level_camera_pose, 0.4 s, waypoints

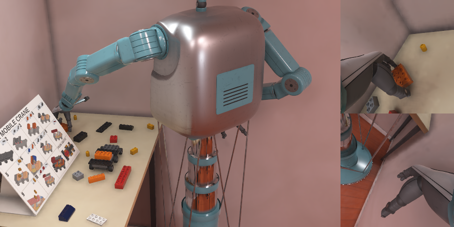R 292 994 1750, 41 91 -4, -78 38 50, 96, tips 15 -12 123, 21 106 124, 4 106 125. L -515 965 1788, 0 100 1, 84 0 -55, 52, tips 15 -1 124, 15 -92 126, 6 -44 74. Base. Camera 982, 0 45 89, 100 1 0
R573748687541591496422538550096t500500500i500500500m500500500 L371741697500600501584500445052t500500500i500500500m500500500 B500500500

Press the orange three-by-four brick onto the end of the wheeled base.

L371741697500600501584500445043t500493500i500506500
